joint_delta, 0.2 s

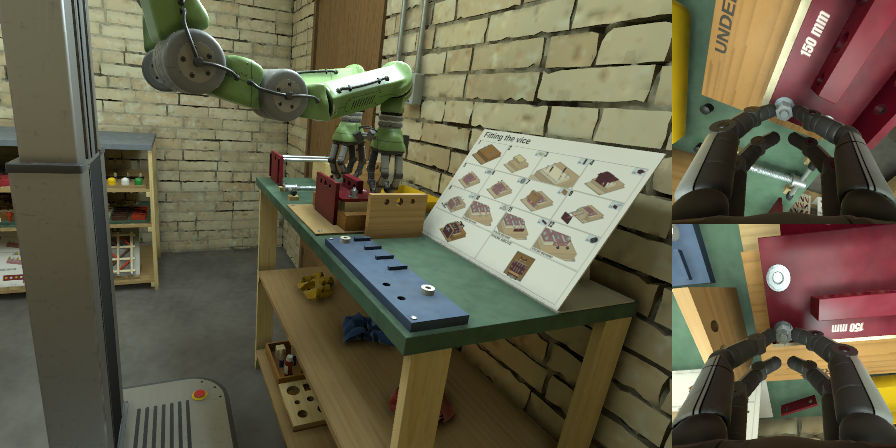R joints -13 14 51 42 130 135 56, 578 -84 952, -1 0 -100, 6 100 0, 14, tips 19 -15 147, 18 15 147, -18 11 146, -18 -11 146. L joints -12 1 78 20 42 -122 77, 553 94 950, 0 0 -100, -92 -38 0, 16, tips 18 16 147, 18 -16 147, -18 -12 147, -18 13 146. Torso joints 771. Base. Camera 92 -975 1153, 37 88 -29, 93 -36 8

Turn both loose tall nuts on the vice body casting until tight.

R504497478540480521665486t500521489i500469483m500474485r500526485 L503521466520508487323485t500482491i500526486m500523487r500477488 B500500500
